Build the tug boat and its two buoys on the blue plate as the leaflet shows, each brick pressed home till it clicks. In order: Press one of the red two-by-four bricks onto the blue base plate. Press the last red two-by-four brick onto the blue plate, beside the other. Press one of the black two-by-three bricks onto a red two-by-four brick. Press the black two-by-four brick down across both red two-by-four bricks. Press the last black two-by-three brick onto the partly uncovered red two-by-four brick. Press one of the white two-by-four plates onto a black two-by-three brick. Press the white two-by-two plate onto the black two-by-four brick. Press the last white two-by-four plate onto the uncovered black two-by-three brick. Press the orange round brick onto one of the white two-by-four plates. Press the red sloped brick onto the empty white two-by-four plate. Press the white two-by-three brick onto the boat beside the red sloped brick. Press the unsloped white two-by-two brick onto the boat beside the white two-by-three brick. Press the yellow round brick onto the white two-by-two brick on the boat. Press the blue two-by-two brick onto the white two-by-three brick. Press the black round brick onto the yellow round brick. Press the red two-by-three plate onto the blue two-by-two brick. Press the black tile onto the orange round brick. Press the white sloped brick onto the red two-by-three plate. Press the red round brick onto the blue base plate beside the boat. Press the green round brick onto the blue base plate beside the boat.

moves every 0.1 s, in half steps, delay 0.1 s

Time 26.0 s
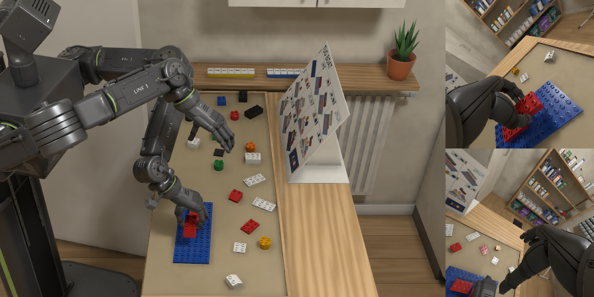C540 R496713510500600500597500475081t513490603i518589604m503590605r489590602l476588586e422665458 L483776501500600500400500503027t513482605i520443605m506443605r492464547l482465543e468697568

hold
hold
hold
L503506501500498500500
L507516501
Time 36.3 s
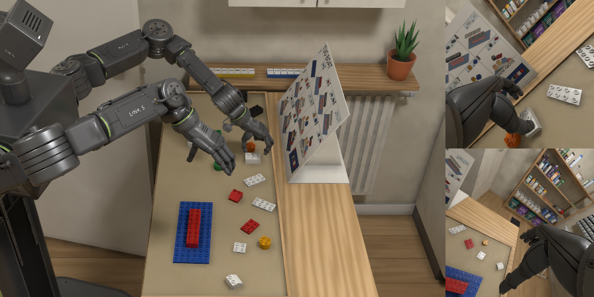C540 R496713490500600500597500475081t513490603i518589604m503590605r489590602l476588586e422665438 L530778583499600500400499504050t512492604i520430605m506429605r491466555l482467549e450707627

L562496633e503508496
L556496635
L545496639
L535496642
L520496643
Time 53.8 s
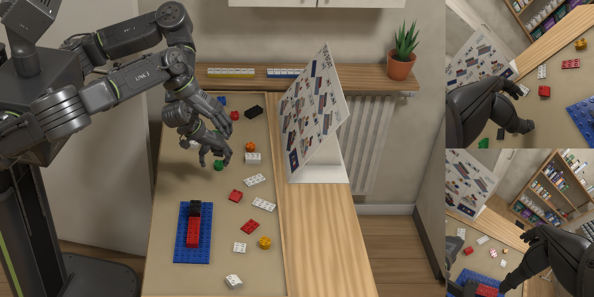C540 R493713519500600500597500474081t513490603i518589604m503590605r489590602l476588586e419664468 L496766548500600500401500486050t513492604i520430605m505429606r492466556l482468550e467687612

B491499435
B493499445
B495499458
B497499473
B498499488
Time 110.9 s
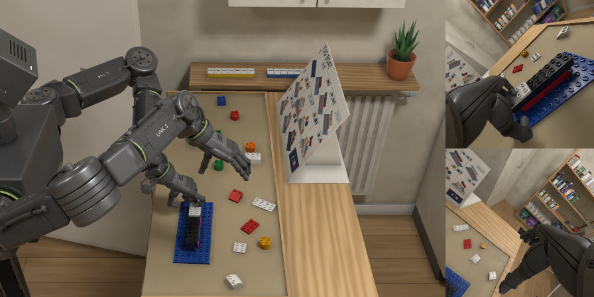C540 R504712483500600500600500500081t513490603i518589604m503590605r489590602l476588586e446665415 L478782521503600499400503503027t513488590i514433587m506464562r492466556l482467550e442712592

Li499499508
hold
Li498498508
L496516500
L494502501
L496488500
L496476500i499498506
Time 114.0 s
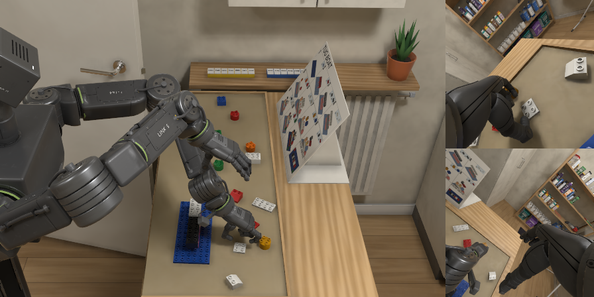C540 R504713483500600500600500500081t513490603i518589604m503590605r489590602l476588586e445664415 L516787495500600500401500515027t513488590i513433592m506464562r492466556l482467550e460715562

L496536497
L496542497e503522487
L497532499
L497518499
hold
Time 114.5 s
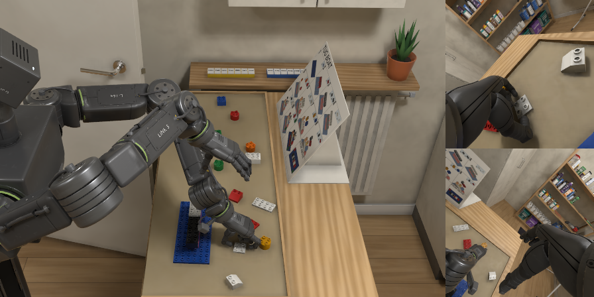C540 R504713483500600500600500500081t513490603i518589604m503590605r489590602l476588586e445665415 L516793494500600500401500515027t513488590i513433592m506464562r492466556l482467550e461718560

L497502499
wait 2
L497502499t501496500i501505500
L497504499
hold
Lt500498500i500505500
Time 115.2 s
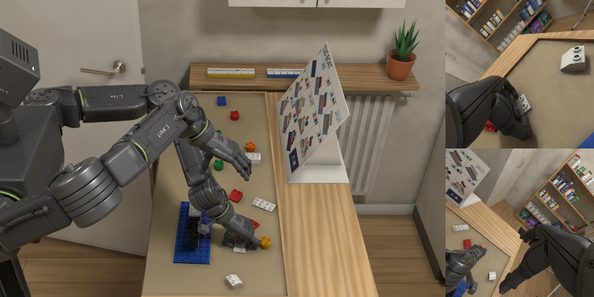C540 R504713483500600500600500500081t513490603i518589604m503590605r489590602l476588586e445665415 L516794494500600500401500515023t513486590i514436591m506464562r492466556l482467550e461718560

Lt500498500
Li500504500
Lt500498500i500504501
Lt501496500
L498502501t500499500i500501500
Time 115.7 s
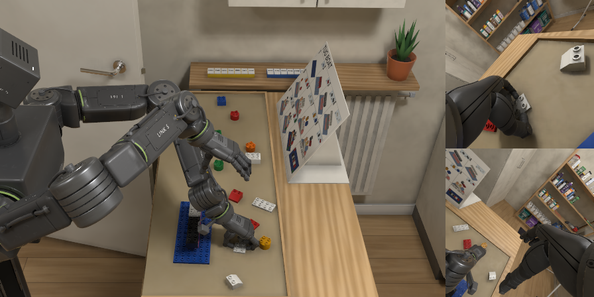C540 R504713483500600500600500500081t513490603i518589604m503590605r489590602l476588586e445665415 L516794494500600500401500515017t514483590i514441591m506464562r492466556l482467550e461719560

Lt500496499i500504499m500500499r500500498l501500499
L498494501t500492498i501508497m500500497l501500498
L496486500t501491498i502509497r500500497
L492476502t501490497i502510497m500500497l500500498
L485470506500498500500t501489497m500500497r500500498l500500498
L467464515500496500500r500500498
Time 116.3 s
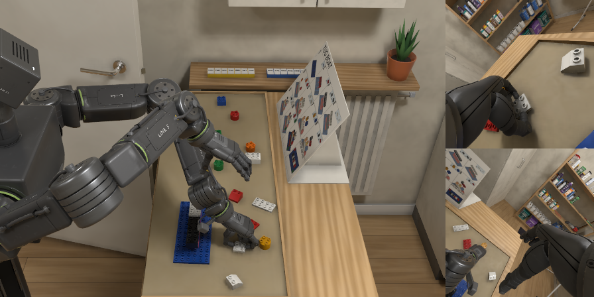C540 R504713483500600500600500500081t513490603i518589604m503590605r489590602l476588586e445665415 L516792494500600500401500515016t514481591i515442591m506464558r492466553l482467548e461718560

L448458522500494500500i501511496m500500497r500500498l501500498
L432454530500492500500e484468547
L425452534500492500500m500500497r500500498l500500498
L419452535501490502500
L417452536501490502500
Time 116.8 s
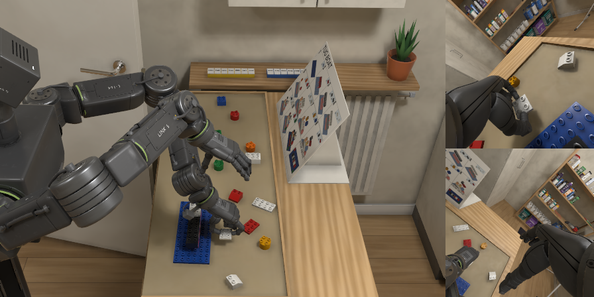C540 R504713483500600500600500500081t513490603i518589604m503590605r489590602l476588586e445664415 L505783500501600499401501510016t514481591i514442591m506464554r492466550l482467545e458712568

L415452537501490502500m500499499r500499498l500499499
L417454536501492502500e472472546
L423470533501492502500e476478537
L434490529e482482523
L455506518501496502500t501489495i502510496m500499500r500499499l500499499e492484511
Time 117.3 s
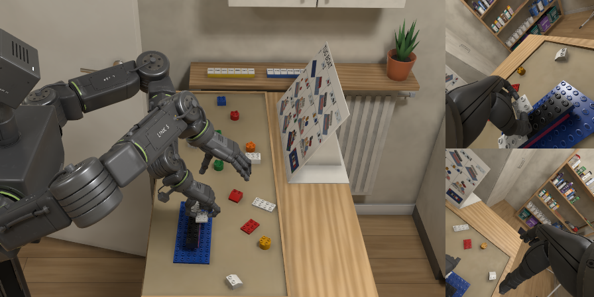C540 R504713483500600500600500500081t513490603i518589604m503590605r489590602l476588586e445665415 L489775507500600499400500504016t514481591i514442591m506463553r492466548l482466544e452707579

L476516510e500490496
L490512503e503492496
Le503496496
hold
hold
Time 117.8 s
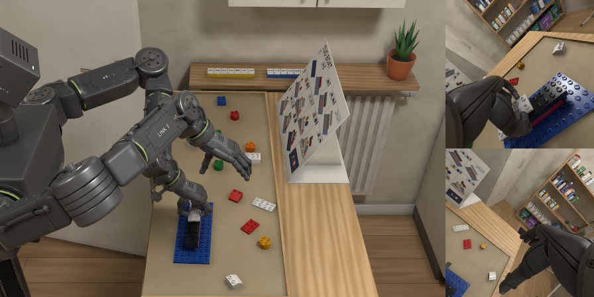C540 R504713483500600500600500500081t513490603i518589604m503590605r489590602l476588586e445664415 L485777509500600500400500503017t514481591i515442592m506462553r492465547l482465543e451705580

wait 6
L496504500502498499500
L496510500
L496516502
L498516501499498498500
L498514501
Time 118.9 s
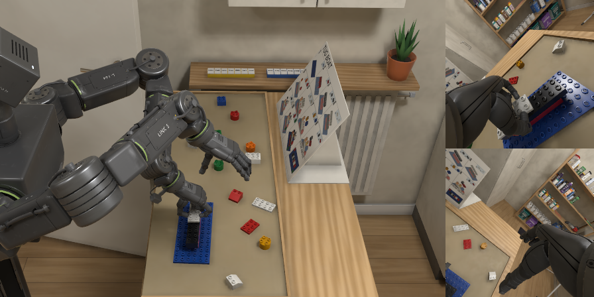C540 R504713483500600500600500500081t513490603i518589604m503590605r489590602l476588586e445664415 L484779509500600501400500502017t514481591i515442592m506462553r492465547l482465543e452706579

L497512499
L497510499500500500500
L497508499
L497506499
L498506501
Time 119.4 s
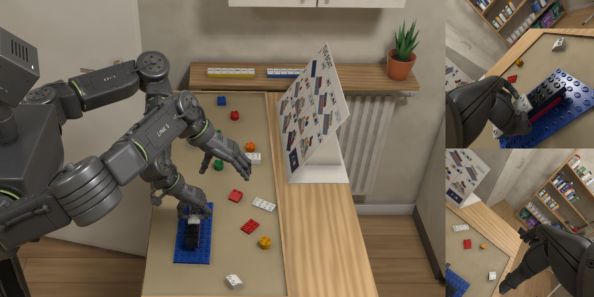C540 R504712483500600500600500500081t513490603i518589604m503590605r489590602l476588586e445664415 L484781509500600500400500502016t514481590i515441592m506462553r492465547l482465543e452708579

hold
Lt500491497r499499500
hold
hold
L498500501
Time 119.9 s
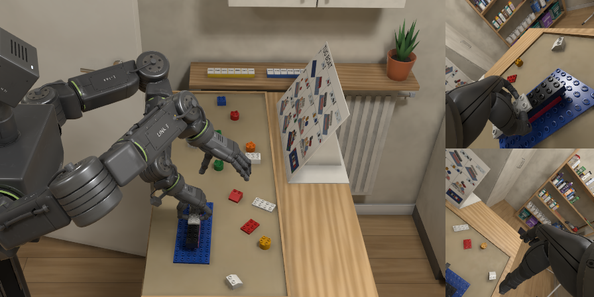C540 R504713483500600500600500500081t513490603i518589604m503590605r489590602l476588586e445664415 L484781509500600500400500502016t514480590i515441592m506462553r491464547l482465543e452708579

L498498501
hold
L496498502
L496498500500502500500
L496500500
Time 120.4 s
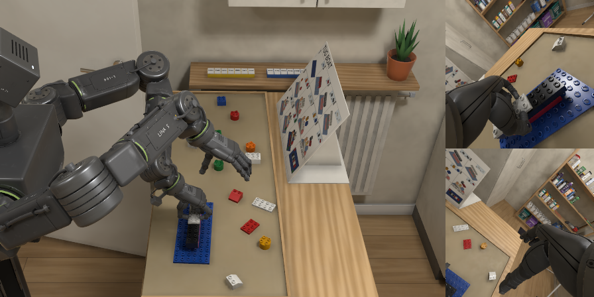C540 R504713483500600500600500500081t513490603i518589604m503590605r489590602l476588586e445664415 L484781509500600500400500502016t514481590i515441592m506462553r491464547l482465543e452708579

L497504499
L497506499
hold
hold
L499504498
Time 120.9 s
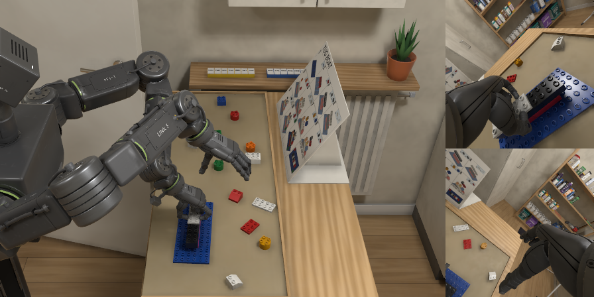C540 R504713483500600500600500500081t513490603i518589604m503590605r489590602l476588586e445664415 L484781509500600500400500502016t514481590i515441592m506462553r491464547l482465543e452708580

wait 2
L499502498t501493498i501509496
L499500498t500498499i500503499
L497498499t500501500i500499500
L497494499t500502500
L497488499t500503500i500498500
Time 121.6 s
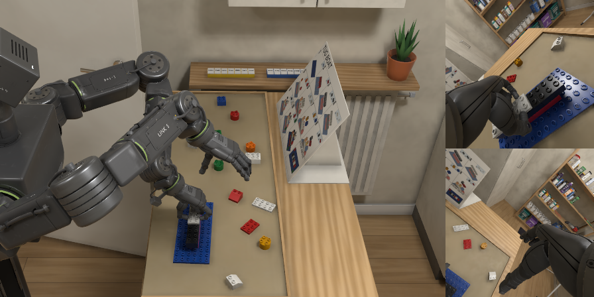C540 R504713483500600500600500500081t513490603i518589604m503590605r489590602l476588586e445664415 L484781509500600500400500503017t514481590i514440592m506462553r491464547l482465543e452708580

L497482499t500503500i500497500
L488482499t499505500i499494500m500500501r500501501l500500501e498484501
L479484499t499505500i499494500m500501504r500500503l500500502
L466494500m500500505r500501503l501502504
L456500498m500500505r501502504l501503504
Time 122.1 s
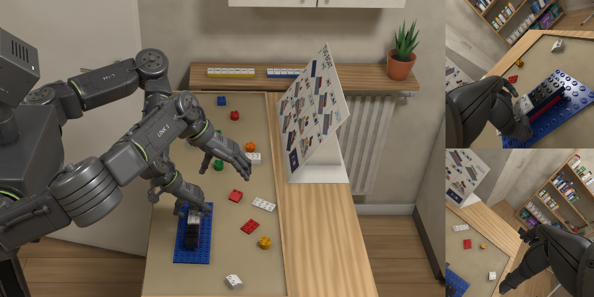C540 R504713483500600500600500500081t513490603i518589604m503590605r489590602l476588586e445664415 L482779509500600500400500503026t513487590i513434592m506463555r491465549l481465544e451706580

L465510498m500500505r501502503l501501504
L477516498r500501503l500500503
L490522498m500501503
L496524500r500500502
L498524501l500500501
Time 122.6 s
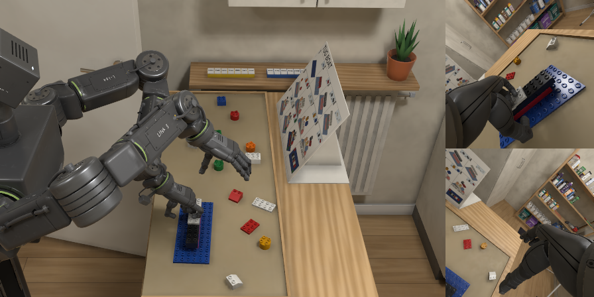C540 R504712483500600500600500500081t513490603i518589604m503590605r489590602l476588586e445665415 L477781509501600500400501503028t513488590i513433591m506463562r492467554l482467549e451708580

L498524501r500500502
hold
hold
Li499499504
Li499499505
Li499498506
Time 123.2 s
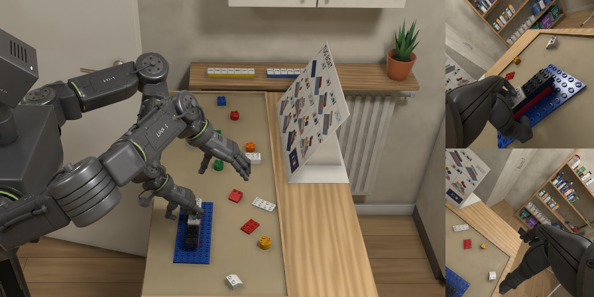C540 R504713483500600500600500500081t513490603i518589604m503590605r489590602l476588586e445665415 L478782509502600500400502503027t513488590i514434588m506463562r492467556l482467550e452709580

hold
L496510500i498498506
L496500500i498497506
L496488500i498497506e499484503
L496478502i499496505e498470501
L502466504502498504500i499496504e499452494
L509454504501492502500e498444492
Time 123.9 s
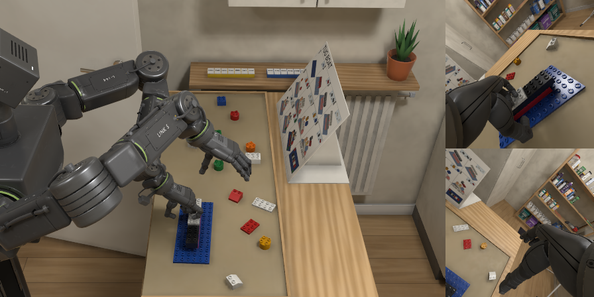C540 R504713483500600500600500500081t513490603i518589604m503590605r489590602l476588586e445665415 L477780509501600500400501503027t513488590i513433593m506463562r492467556l482467550e451707580

L523454510500484500500i500502497e497442490
L544468520500472500500i501503496e501450484
L563486531500462500500i501502496e504466482
L577500537500456500500
L584508540500454500500
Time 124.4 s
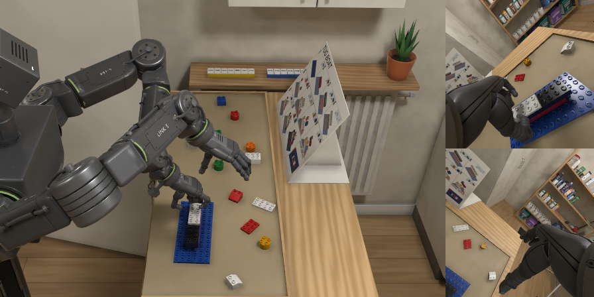C540 R504712483500600500600500500081t513490603i518589604m503590605r489590602l476588586e445665415 L483773512500600500401500490027t513488590i513433592m506463562r492467556l482467550e451697578

L585512542500452500500e517502471
L585514542502452499500e519494463
L584514540502452499500e520494460
L585512539502452499500
L584512540502452499500
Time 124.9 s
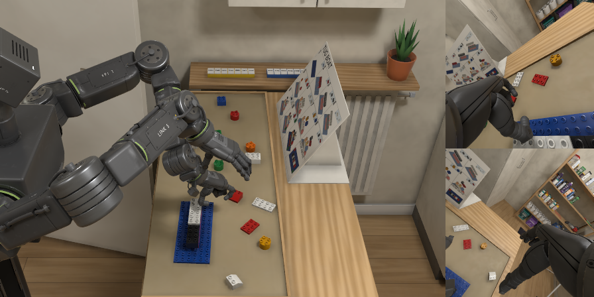C540 R504713483500600500600500500081t513490603i518589604m503590605r489590602l476588586e445664415 L501776520499600500409499458028t513488590i513433591m506463562r492467556l482467550e454696573

L584512540501452497500
L585514542501450497500
L585516542501450497500e524534451
L584518540502452499500e526528437
L580520537501454497500e526526428
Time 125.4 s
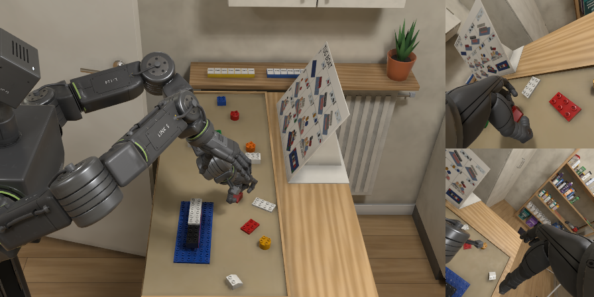C540 R504713483500600500600500500081t513490603i518589604m503590605r489590602l476588586e445665415 L519779529499600500429500430028t513488590i513433591m506463562r492467556l482467550e458702566

L571526533501458497500
L557530527501466497500
L536538517501478497500
L516534510502488499500
hold
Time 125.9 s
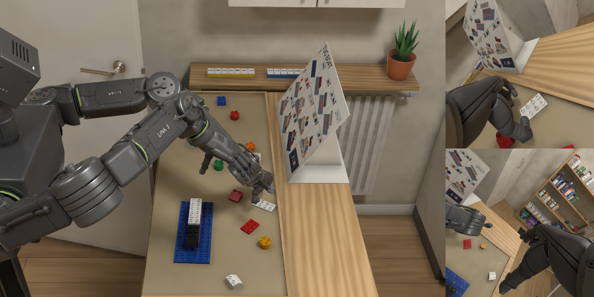C540 R504713483500600500600500500081t513490603i518589604m503590605r489590602l476588586e445664415 L532783535499600500449500414028t513488590i513433591m506463562r492467556l482467550e463709553

L498510501
hold
L497500499
hold
hold
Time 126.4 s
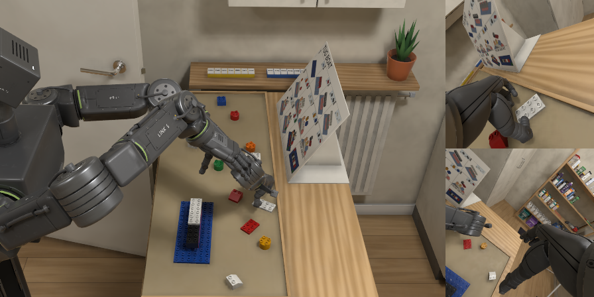C540 R504713483500600500600500500081t513490603i518589604m503590605r489590602l476588586e445664415 L534787536500600501453500412028t513488590i513433591m506463562r492467556l482467550e463711552

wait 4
L497516499
L496534497499500498500
L496540497
L497532499
hold
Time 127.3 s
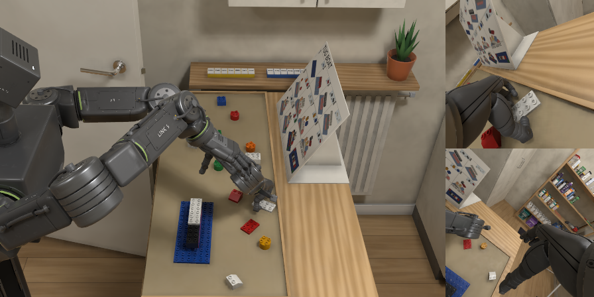C540 R504713483500600500600500500081t513490603i518589604m503590605r489590602l476588586e445664415 L533792535500600500452500412028t513488590i513433591m506463562r492467556l482467550e463714551

hold
L496502500
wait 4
L497502499t501498500i500503500
Lt501496500i500505500
L497504499
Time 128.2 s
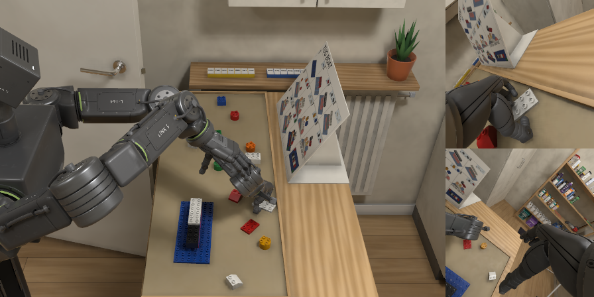C540 R504713483500600500600500500081t513490603i518589604m503590605r489590602l476588586e445664415 L533794536500600500452501412027t513488590i513433591m506463562r492467556l482467550e463716550

Lt500496500i500505500
Lt500497500i500504500
Li500504501
Li500504501
Lt501498500i501504501
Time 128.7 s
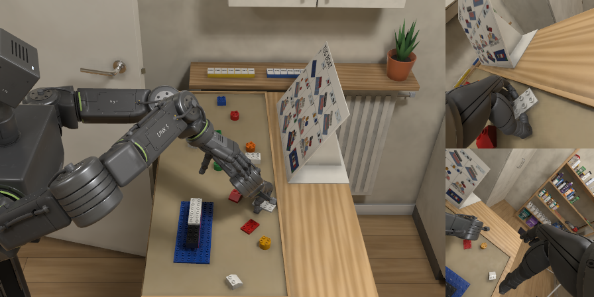C540 R504713483500600500600500500081t513490603i518589604m503590605r489590602l476588586e445664415 L533794536501600500453501412019t513483590i514440591m506463562r492467556l482467550e463716550

Lt501496501i501504501
L497500499t500498500i500501500
L497494499t500495499i500505499m500500498r500500498l501500498
L497486499t500491497i501509496m500500497
L493478495498504501500t501491497r500500497
L483470489500508500500t501489497i502511496m500500497l500500498
Re503504501 L464468474500520500500r500500498e496458522
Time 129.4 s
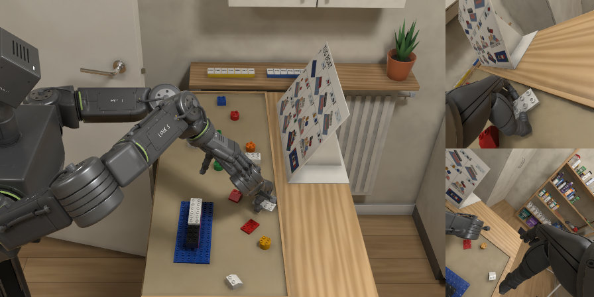C540 R504713483500600500600500500081t513490603i518589604m503590605r489590602l476588586e445664415 L533793535500600500452500412016t513481590i514442591m506463559r492467554l482467548e463715551

L446466460500532500500m500500497r500500498l500500498
L431468450500542500500r500500498l501500498
L423468443500548500500
L421468437500550500500m500500498r500500498l500499498
L418468437499552503500e486452525
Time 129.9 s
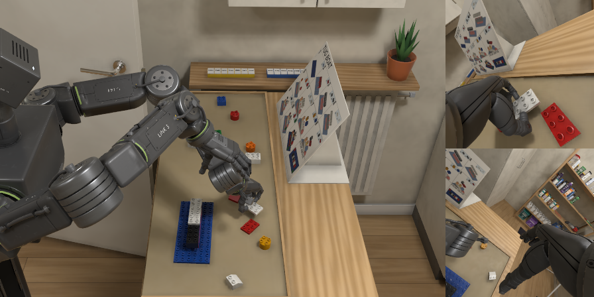C540 R504713483500600500600500500081t513490603i518589604m503590605r489590602l476588586e445665415 L522786527501600500432501427016t514481591i514442591m506463556r492467551l483467545e461705558

L418470437499552503500
L418470437499552503500t501489496m500499498r500499498l500499499
L418470437501552502500
L418468437501552502500
L419468438500552500500e489466505
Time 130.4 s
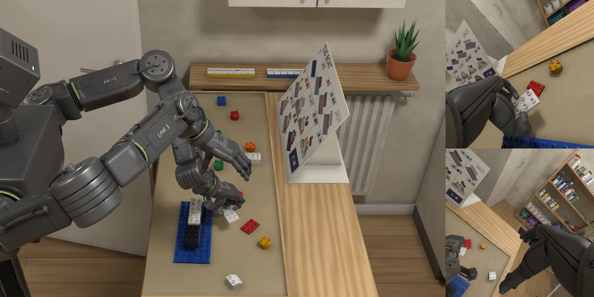C540 R504713483500600500600500500081t513490603i518589604m503590605r489590602l476588586e445665415 L506780514501600500410501455016t514481591i514442591m506462553r492466548l482465544e459696562

L418468437498552501500r500499499l500500499
L418470437498552501500
L419476438499550503500
L430492446501544502500
L443508455501536502500r499499500
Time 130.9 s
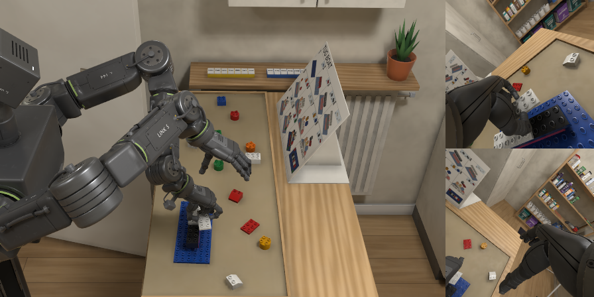C540 R504713483500600500600500500081t513490603i518589604m503590605r489590602l476588586e445665415 L490774501500600500401500489017t514481591i514442591m506462553r492465547l482465543e457690563

L463518472500524500500e508508485
L481520485
L493516495
hold
hold
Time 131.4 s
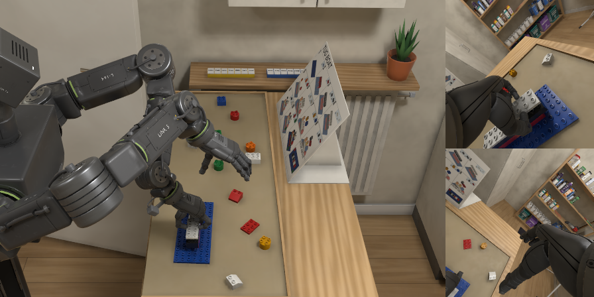C540 R504713483500600500600500500081t513490603i518589604m503590605r489590602l476588586e445664415 L484777497500600500400500503017t514481591i514442591m506462553r491464547l482465543e458691561

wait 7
L497498504
L498500505
L498504505
L499512503
L498516501
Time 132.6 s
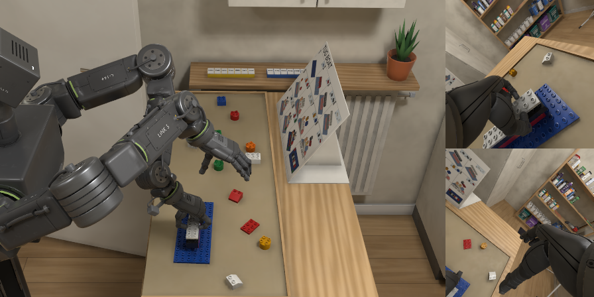C540 R504713483500600500600500500081t513490603i518589604m503590605r489590602l476588586e445664415 L484778497500600500400500503017t514481591i514442591m506462553r491464547l482465543e458692561

L497516499
L497514499
L497512499
L498510501
L498508501
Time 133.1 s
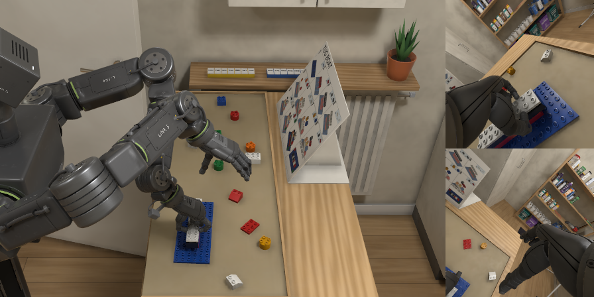C540 R504713483500600500600500500081t513490603i518589604m503590605r489590602l476588586e445664415 L484781497500600500400500503017t514481591i514442591m506462553r491464547l482465543e459694561

L498506501
hold
hold
L498500501t500492497i501508497
L498498501t500497499i500503499
Lt500501500i500499500
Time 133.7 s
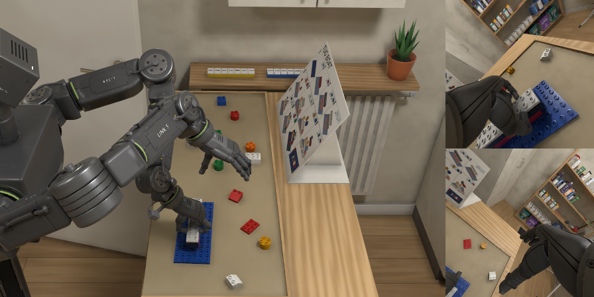C540 R504713483500600500600500500081t513490603i518589604m503590605r489590602l476588586e445664415 L484782498500600500400500503017t514481591i514442591m506462553r491464547l482465543e459695561

L498494501t500502500
L497488499t500503500i500498500
L496482500t500503500i500498500
L488482499t499505500i499494500m500500501r500501501l500500501
L479484498t499505500i499494500m500501505r500502503e496486497
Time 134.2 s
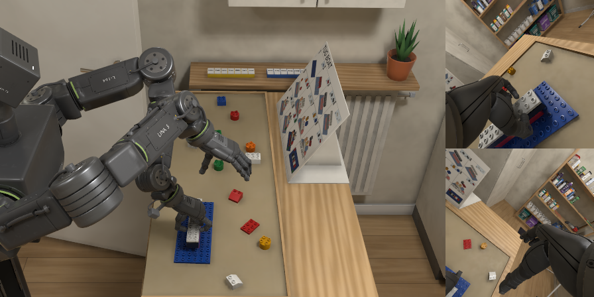C540 R504713483500600500600500500081t513490603i518589604m503590605r489590602l476588586e445664415 L484780498500600500400500503021t514484591i514439591m506462553r491464547l482465543e458694561

L465492498t499503500i499495500m500502506r500501505l500501503e499492494
L455500496m500501506l501502505e503498492
L462510497m500500505r500500502e505508493
L477516498r500500502l500500503e505514493
L489524501l500500501e506518495
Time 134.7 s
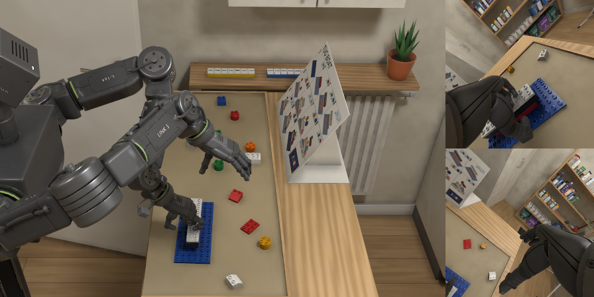C540 R504712483500600500600500500081t513490603i518589604m503590605r489590602l476588586e445664415 L478779497501600500400501503027t513488591i513433592m506464561r491466552l482467548e458693561

L496528500r500500502l500500501
L496528500
L496530500r500500502l501500501
L498528501
Li499500505
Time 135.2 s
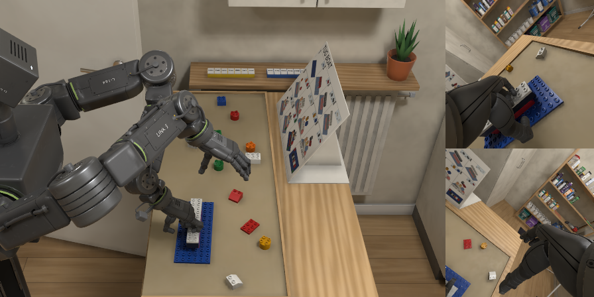C540 R504712483500600500600500500081t513490603i518589604m503590605r489590602l476588586e445665415 L477782497503600500400503503028t513488591i514433588m506464562r491466555l482467549e459695560

L496522500501500506500
L496522500i499499507
Li499499508
hold
Li499499509
Li499498509
L494516501
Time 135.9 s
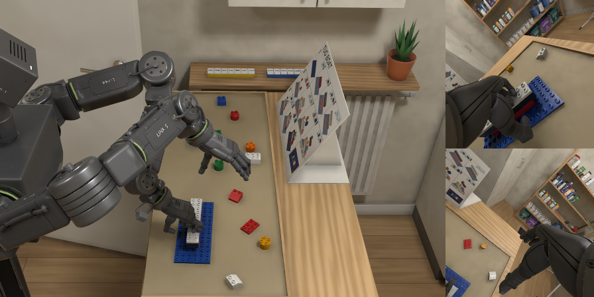C540 R504712483500600500600500500081t513490603i518589604m503590605r489590602l476588586e446665415 L478782497503600499400503502027t513488591i514434588m506464562r491466555l482467550e459696560

L494502501i499498508
L494488501
L496478502i499498506
L498468505e488466508
L502456512i499498501e483462520
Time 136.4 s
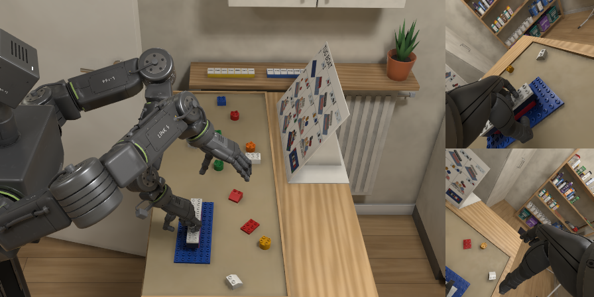C540 R504713483500600500600500500081t513490603i518589604m503590605r489590602l476588586e445665415 L477780497501600500400501503028t513488591i513433596m506464562r491466555l482467550e459694561

L511454530501502502500i500500497e475462538
L526466559i501501495e466480569
L539484585500504500500e456512602
L547500604500504500500e446548627
L551508613500504500500e436570630
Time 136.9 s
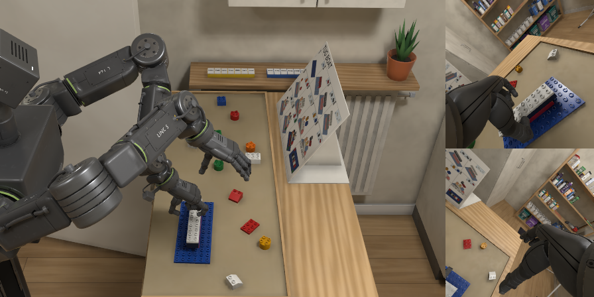C540 R504712483500600500600500500081t513490603i518589604m503590605r489590602l476588586e445665415 L482773507500600500400500504027t513488591i513433592m506464562r491466555l482467550e453689570

L553512617500504500500e430564617
L554514618e429558597
L553514617502504499500e431542580
L551512613502504499500e436538567
L550512609e441534555
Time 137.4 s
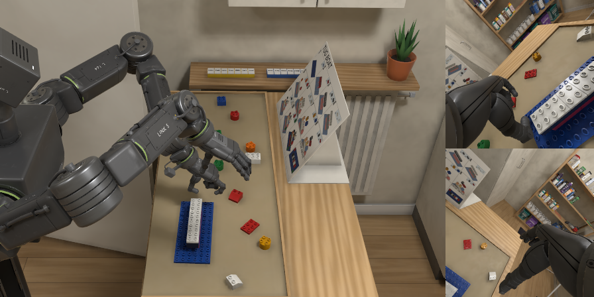C540 R504712483500600500600500500081t513490603i518589604m503590605r489590602l476588586e445665415 L492775528499600500400499507028t513488591i513433592m506464562r491466555l482467550e439701593

L544510599499504498500e451526541
L535510581e465516527
L525504557e479504515
L513502529
L505498511502500499500
